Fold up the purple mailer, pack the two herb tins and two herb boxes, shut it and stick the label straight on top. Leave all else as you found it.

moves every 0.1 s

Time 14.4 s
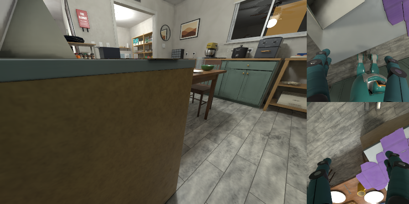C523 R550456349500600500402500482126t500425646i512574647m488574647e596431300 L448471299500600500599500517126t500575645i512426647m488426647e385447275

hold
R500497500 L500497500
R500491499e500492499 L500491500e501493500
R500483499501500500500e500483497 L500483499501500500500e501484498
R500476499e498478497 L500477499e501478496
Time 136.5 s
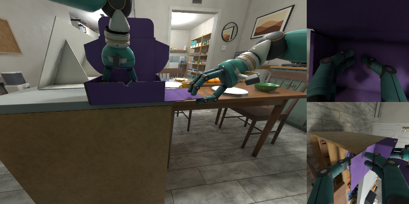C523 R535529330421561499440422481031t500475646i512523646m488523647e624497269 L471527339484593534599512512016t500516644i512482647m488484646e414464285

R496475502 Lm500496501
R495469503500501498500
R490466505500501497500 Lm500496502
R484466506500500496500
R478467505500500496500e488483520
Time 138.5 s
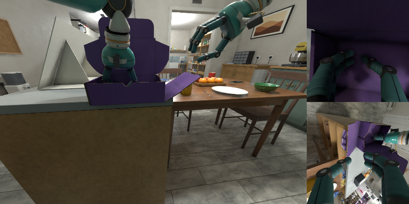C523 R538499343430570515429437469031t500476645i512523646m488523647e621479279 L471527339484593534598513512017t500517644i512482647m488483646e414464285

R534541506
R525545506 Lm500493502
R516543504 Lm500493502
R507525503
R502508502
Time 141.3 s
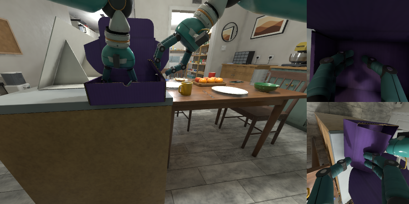C523 R507509339439577519421445471029t500476645i512521645m488523647e605485293 L471527339483592534598513512018t500517644i512482647m488482647e414464285

R486514499502505486500i500503502
R492514499502506482500i500504502
R496514499502507479500i500504502e473484517
R497515500503508477500i500504501
R497515500503508478500
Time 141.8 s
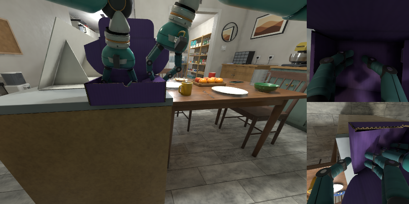C523 R504516338474592529404479480031t500476645i512525647m488523647e591479302 L471528339484593534598513512018t500517644i512482647m488482647e414464285

R497518500502507480500
R499524502502505484500
R500528503501503490500i500498500
R501519503500502495500i500497500 Lt500518504
R501508502500501498500i500496500
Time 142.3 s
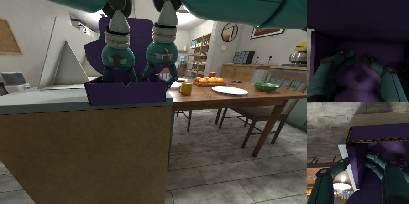C523 R504526338495595532401499487033t500476645i512527647m488524647e580480306 L471527339484593534598513512019t500518644i512482647m488482647e414464284

Ri500496499
Ri500496499 Lt500517505m500497502
Rt500504500i500497499
R501501502499499501500t500505500i500498500
R502501503499499503500i500499500
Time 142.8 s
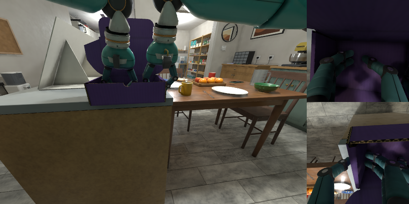C523 R504526338494595532401498486029t500479645i512526647m488524647e580480306 L471528339484593534598513512019t500518644i512482647m488482647e414464284

R503500503500499504500t500505500 Lt500516505
R503500502500499503500t500505500 Lm500496502
R503500502499499502500
R502500503499499502500t500505500 Lt500516505
R502500503t500505500
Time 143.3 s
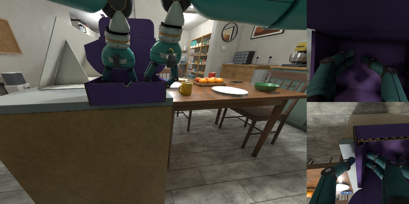C523 R505525338489594531401494485024t500485645i512527648m488525647e584481304 L471528339484593534598513512019t500518644i512482647m488482647e414464285

R502501502 Lt500515505
hold
Rt500510495i500488496m500488496
Rt500521489i500478493m500479493
Rt500529482i500471489m500472489 Lm500496501
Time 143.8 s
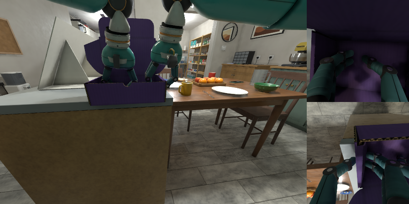C523 R505525338489594531401493485017t500489645i512525647m488523646e584481304 L471527339484593534598513512019t500518644i512482647m488482647e414464285

Lt500515505
hold
Rt500527483i500479492
Rt500525484i500486495m500482493
R497498500 Lm500498501
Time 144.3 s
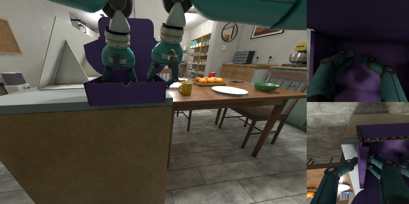C523 R506526339489594531401494485003t500494643i512515644m488515644e584481304 L471528339484593534598513512018t500517644i512482647m488481647e414464284

R496494500
R495490499500499501500i500485494 Lt500517505
R495489499500498505500 Lm500499501
R496490500500497507500
R496494500501500500500 Lm500500501
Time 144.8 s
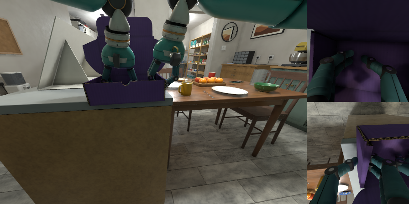C523 R506524338485594530402490483003t500494643i512515645m488515645e586481303 L471527339484593534598513512018t500516644i512482647m488480647e414464284

R495498500502503493500t500526483i500484494m500480492 Lt500518506
R494501500502504489500 Lt500519506m500501501
R494502500502503488500
R494503500501503490500 Lt500518505
R495506501501503492500 Lm500501500
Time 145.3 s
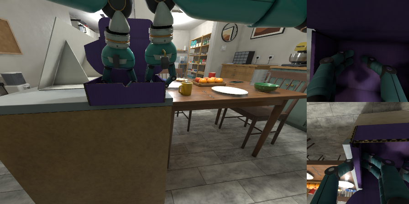C523 R505526338506594534401510490003t500493644i512514644m488513645e576479307 L471528339483592534598513512018t500517645i512482647m488482647e414464285

R496507501500502494500t500528481m500482492 Lm500500499
R496508501500501496500t500527482i500486495
hold
R497508501
hold
hold
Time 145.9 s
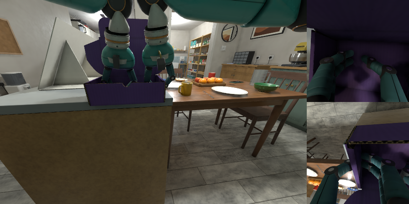C523 R505526338511593535401514492003t500493644i512513644m488513644e573478308 L471528339484592535598513512018t500517645i512482647m488482646e414464285

R498511500498499501500
R499514500497498501500 Lt500519504
R499516500i500483493m500481492
R498518500498500500500
R498519500
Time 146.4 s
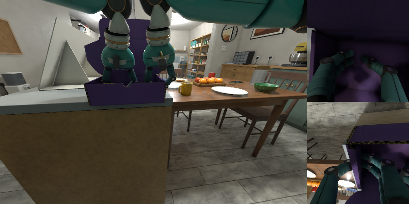C523 R505526339508593535401512491003t500493644i512513643m488513644e574479308 L471528339484592535598513512018t500518644i512482647m488482646e414464285

Lt500518505
hold
Lm500499501
hold
hold
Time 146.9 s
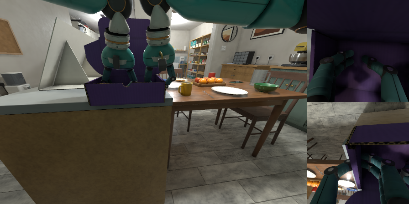C523 R505526339508593535401512491003t500493643i512513643m488512644e574479308 L471528339484592535598513512018t500518644i512482647m488482646e414464285

R499515500497499500500 L497508499t500521505i500496500m500495502
R499512500497498502500 L495497499t500522505m500494502
R499509500498499503500 L497476499498501501500m500496500
R499506499498499503500 L498457499m500499499
R499504499498499503500 L487456495500500497500t500492498
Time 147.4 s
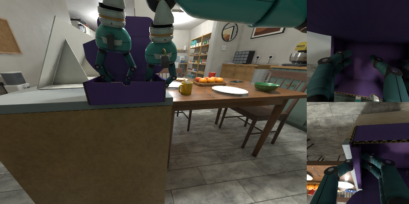C523 R505525338503594533401507489003t500493643i512513644m488513644e576479306 L469514338484593533598513511043t500539649i512479647m488478647e412458283

R498503499 L474469489499500494500t500486497
R498503499499500501500 L465491485499500492500t500486497
L464511485499500492500t500492498
L477529491499499495500
L493537497
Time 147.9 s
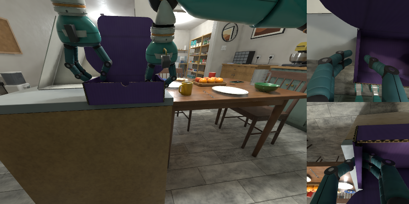C523 R505526338501595532401505489003t500493643i512514644m488513645e578479306 L454517331495595532599501512028t500523646i512478647m488478647e394458272

Rt500527484i500481492m500480491 L500527500
L501511500
L500503500
hold
hold
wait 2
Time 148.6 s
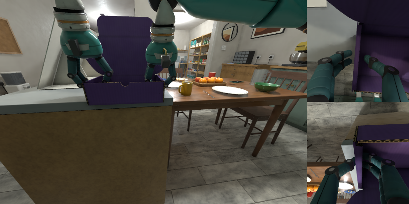C523 R505526337501595532401505489003t500494644i512514645m488514645e578479306 L454521331494595532599502512028t500523646i512478647m488478647e394462273

L500503501
hold
hold
hold
Lt500495500i500505500m500505500
hold
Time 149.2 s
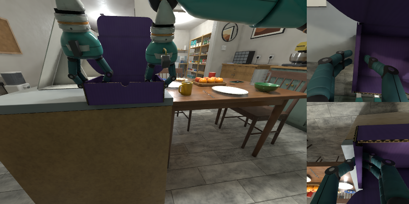C523 R505526337501595532401505489003t500494644i512514645m488514645e578479306 L454522331494595532599502512024t500521646i512480647m488480647e394462273

Lt500495500i500505500m500505500
Lt500495500i500505500m500505500
Lt500495500i500505500m500505500
Lt500495500i500505500m500505500
Lt500495500i500505500m500505500
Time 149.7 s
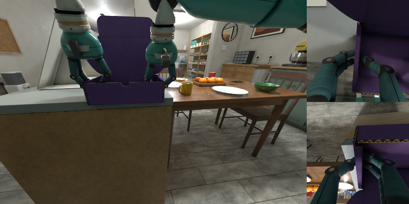C523 R505526337501595532401505489003t500494644i512514645m488514645e578479306 L454522331494595532599502512010t500514646i512486647m488486647e394462273

L500501500t500495500i500501500m500500499
Lt500495500
Rt500526483i500480490 Lt500495498i500506498m500506498
Lt500484491i500516493m500516494
Lt500475484i500525488m500525489
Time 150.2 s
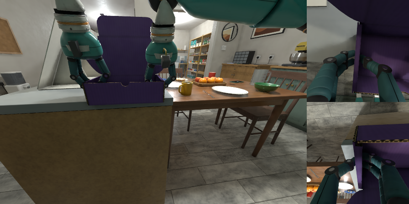C523 R505526337501595532401505489003t500494644i512514645m488514645e578479306 L454522331494595532599502512005t500510645i512488647m488487646e394462273

Lt500472481i500526486m500526487
Lm500525488
Lt500473482i500525487
hold
R500501501 L500498500
R500497501 L500494500
R500491500 L500488500
R500483500 L500482500
